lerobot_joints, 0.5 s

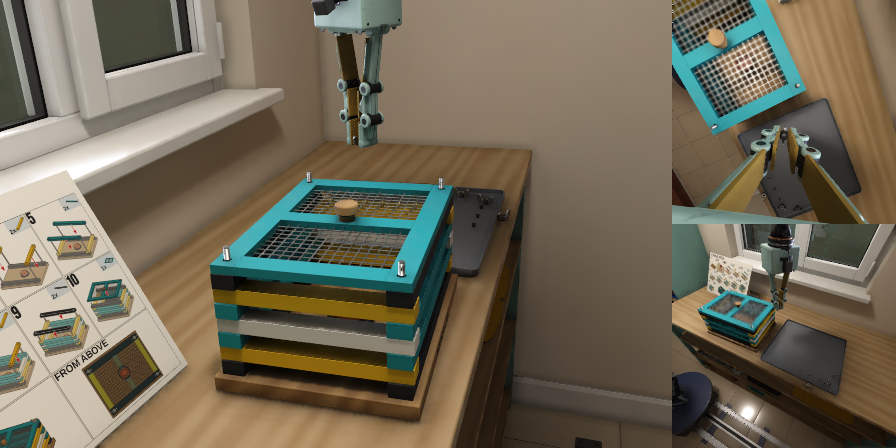R joints 20 40 98 -1 42 -107, 787 -274 243, 0 -2 -100, 100 -4 0, 16. Torso joints 252. Base. Camera 31 433 492, 71 -60 -37, -66 -75 -5
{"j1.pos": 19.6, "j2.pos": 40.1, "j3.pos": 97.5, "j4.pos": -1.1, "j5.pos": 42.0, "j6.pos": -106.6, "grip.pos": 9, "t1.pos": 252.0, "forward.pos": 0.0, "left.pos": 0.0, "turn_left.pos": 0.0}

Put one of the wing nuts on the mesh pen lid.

{"j1.pos": 12.3, "j2.pos": 39.4, "j3.pos": 100.0, "j4.pos": 0.2, "j5.pos": 40.6, "j6.pos": -117.9, "grip.pos": 0, "t1.pos": 252.0, "forward.pos": 0.0, "left.pos": 0.0, "turn_left.pos": 0.0}
